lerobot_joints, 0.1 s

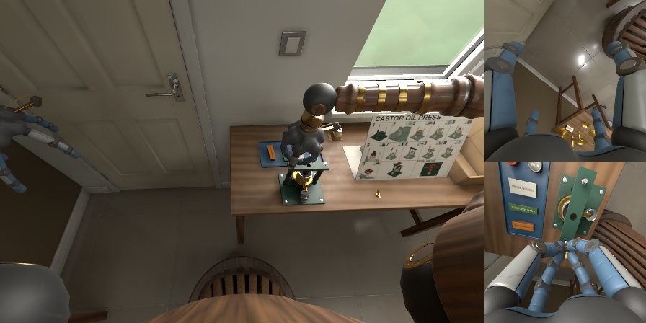R joints 57 90 -107 129 79 -76 -76, 517 -219 201, 0 1 -100, -86 52 0, 10, tips 0 -12 179, 15 0 179, 0 17 179, -14 0 178. L joints -90 -66 110 111 73 -115 103, 500 609 315, 0 0 -100, 0 -100 0, 195, tips 0 110 179, 110 0 179, 0 -110 179, -110 0 179. Torso joints 382. Base. Camera 105 -2 853, 53 -3 -84, -5 -100 0
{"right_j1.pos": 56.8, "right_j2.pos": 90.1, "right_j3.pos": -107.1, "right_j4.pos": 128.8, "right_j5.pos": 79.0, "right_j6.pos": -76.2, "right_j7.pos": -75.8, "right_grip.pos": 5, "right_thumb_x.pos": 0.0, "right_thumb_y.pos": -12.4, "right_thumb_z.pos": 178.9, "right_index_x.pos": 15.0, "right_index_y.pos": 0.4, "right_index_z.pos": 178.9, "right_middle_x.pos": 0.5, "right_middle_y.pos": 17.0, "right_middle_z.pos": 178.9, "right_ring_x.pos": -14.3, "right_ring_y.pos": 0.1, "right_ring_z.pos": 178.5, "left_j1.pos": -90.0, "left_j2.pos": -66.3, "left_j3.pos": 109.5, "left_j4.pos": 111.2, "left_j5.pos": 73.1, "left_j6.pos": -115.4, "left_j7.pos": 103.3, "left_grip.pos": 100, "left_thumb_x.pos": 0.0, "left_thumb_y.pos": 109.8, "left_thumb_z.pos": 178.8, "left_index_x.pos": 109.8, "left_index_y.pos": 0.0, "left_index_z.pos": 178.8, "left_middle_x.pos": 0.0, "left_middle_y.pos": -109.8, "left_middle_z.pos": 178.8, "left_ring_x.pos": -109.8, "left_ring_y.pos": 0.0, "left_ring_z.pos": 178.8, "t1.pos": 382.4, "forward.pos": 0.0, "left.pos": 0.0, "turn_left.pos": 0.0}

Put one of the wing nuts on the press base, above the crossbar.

{"right_j1.pos": 56.6, "right_j2.pos": 90.1, "right_j3.pos": -107.3, "right_j4.pos": 128.6, "right_j5.pos": 78.9, "right_j6.pos": -76.3, "right_j7.pos": -75.8, "right_grip.pos": 0, "right_thumb_x.pos": 0.0, "right_thumb_y.pos": -1.0, "right_thumb_z.pos": 172.6, "right_index_x.pos": -2.8, "right_index_y.pos": -1.3, "right_index_z.pos": 168.1, "right_middle_x.pos": 0.2, "right_middle_y.pos": -0.4, "right_middle_z.pos": 169.3, "right_ring_x.pos": 0.8, "right_ring_y.pos": 1.5, "right_ring_z.pos": 169.4, "left_j1.pos": -90.0, "left_j2.pos": -66.3, "left_j3.pos": 109.5, "left_j4.pos": 111.2, "left_j5.pos": 73.1, "left_j6.pos": -115.4, "left_j7.pos": 103.2, "left_grip.pos": 100, "left_thumb_x.pos": 0.0, "left_thumb_y.pos": 109.8, "left_thumb_z.pos": 178.8, "left_index_x.pos": 109.8, "left_index_y.pos": 0.0, "left_index_z.pos": 178.8, "left_middle_x.pos": 0.0, "left_middle_y.pos": -109.8, "left_middle_z.pos": 178.8, "left_ring_x.pos": -109.8, "left_ring_y.pos": 0.0, "left_ring_z.pos": 178.8, "t1.pos": 382.4, "forward.pos": 0.0, "left.pos": -0.2, "turn_left.pos": 0.0}
